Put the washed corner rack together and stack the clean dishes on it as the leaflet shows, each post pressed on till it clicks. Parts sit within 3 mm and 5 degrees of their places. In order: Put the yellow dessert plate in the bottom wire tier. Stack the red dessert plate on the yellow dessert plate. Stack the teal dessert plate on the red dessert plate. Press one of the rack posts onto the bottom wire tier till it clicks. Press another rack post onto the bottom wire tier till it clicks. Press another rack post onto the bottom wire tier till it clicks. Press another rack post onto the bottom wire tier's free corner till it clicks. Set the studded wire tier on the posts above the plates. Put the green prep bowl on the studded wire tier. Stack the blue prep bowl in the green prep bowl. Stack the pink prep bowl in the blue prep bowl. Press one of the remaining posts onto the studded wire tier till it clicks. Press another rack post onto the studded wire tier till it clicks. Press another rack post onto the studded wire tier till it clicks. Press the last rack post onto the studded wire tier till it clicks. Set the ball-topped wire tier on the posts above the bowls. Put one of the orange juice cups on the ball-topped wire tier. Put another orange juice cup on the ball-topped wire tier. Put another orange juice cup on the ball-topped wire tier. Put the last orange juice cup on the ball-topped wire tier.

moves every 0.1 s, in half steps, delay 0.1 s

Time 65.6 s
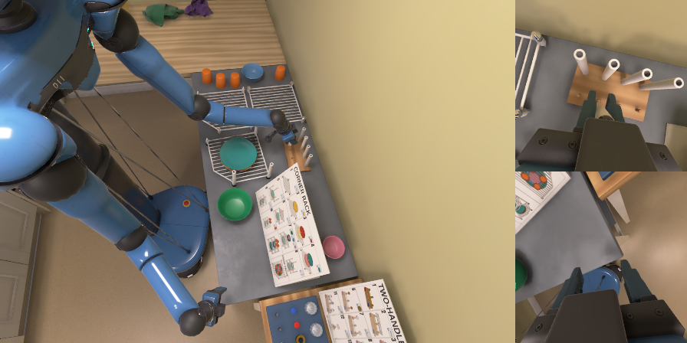C564 R488778255529592526491529405064e417720298 L562776430548587513526500403019e457710418

L407480509500468500500
L399478510500464500500
L397478510502462500500
L397480510502462500500
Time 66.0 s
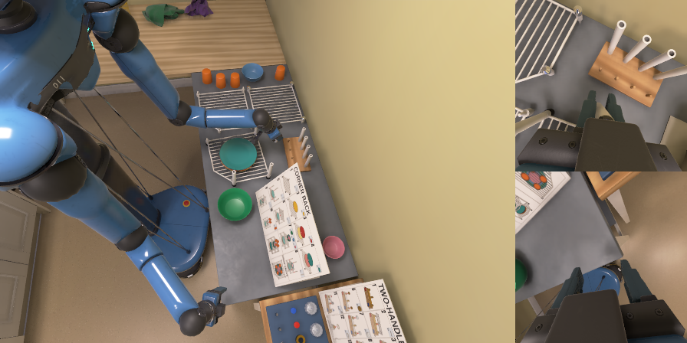C564 R488778255529592526491529405064e417720298 L542771431544586524549500413019e438717416

L399480510500464502500
L399480510500464502500
L397484510500462500500
L395492509500462500500
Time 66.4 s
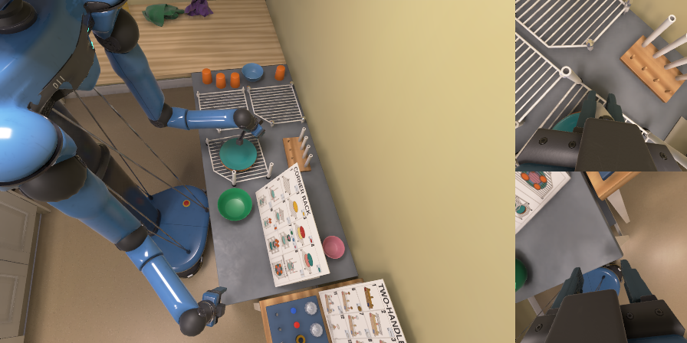C564 R488778255529592526491529405064e417720298 L519766433535587535571500430019e420721416

L395500507502464500500
L395506507502464500500
L395510507500464502500
L393512509500464502500
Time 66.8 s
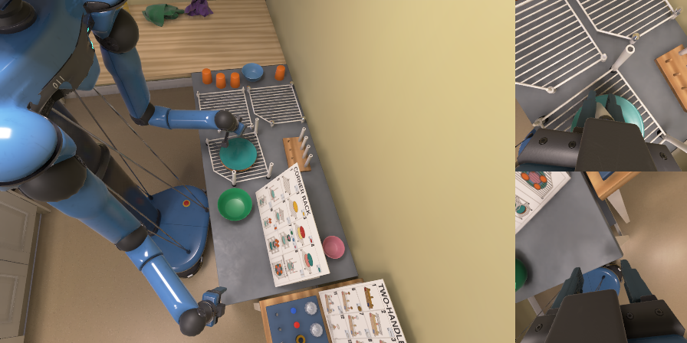C564 R488778255529592526491529405064e417720298 L495766435524586544588500452019e403721417

L393510509500464500500
L393510507500462500500
L395510505500464500500
L408510505500468502500
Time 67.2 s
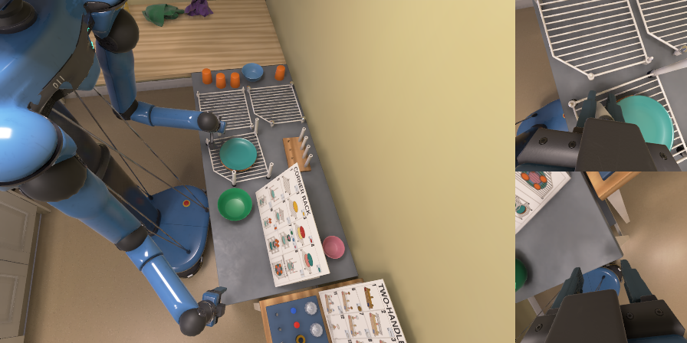C564 R488778255529592526491529405064e417720298 L471769437511587549598499479019e388717420

L426510505500472502500
L455518502500482500500
L482526501
L494518501
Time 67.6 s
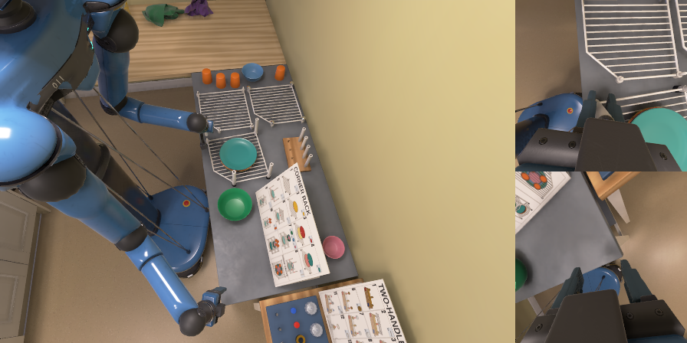C564 R488778255529592526491529405064e417720298 L457772437503587550600499496019e378714422

hold
hold
hold
hold
L502516498
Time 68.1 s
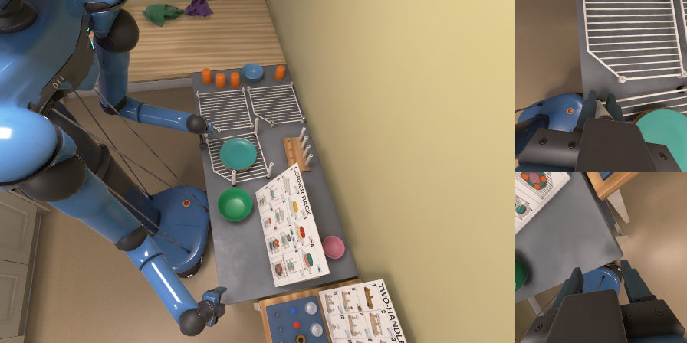C564 R488778255529592526491529405064e417720298 L457774437503587550600500496019e377714423

L504530499
L502532500
L500528500
L500524500
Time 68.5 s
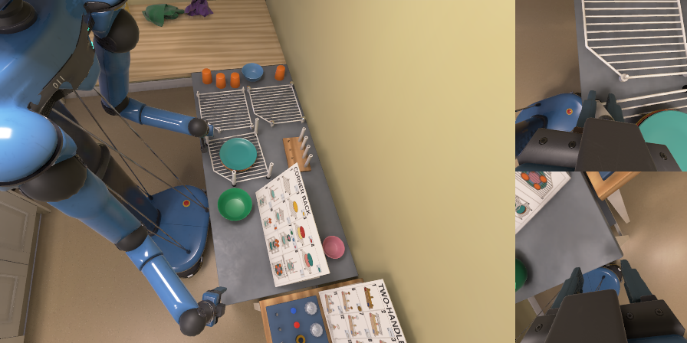C564 R488778255529592526491529405064e417720298 L457780437502587550600500496019e379714422

L500522500
L500522500
L500522500
L500524500
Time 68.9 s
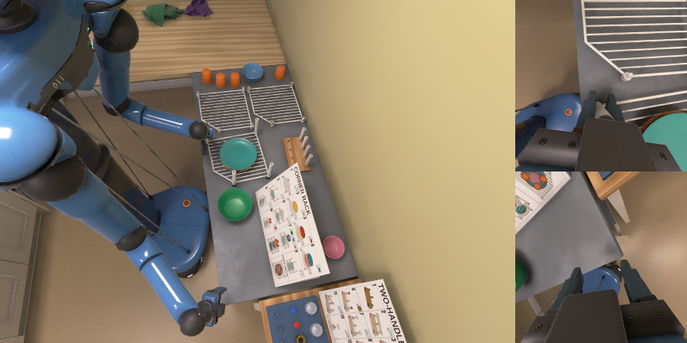C564 R488778255529592526491529405064e417720298 L457784437503587550600500496019e380715422

L500532500
L500528502
L500522502500502502500
hold
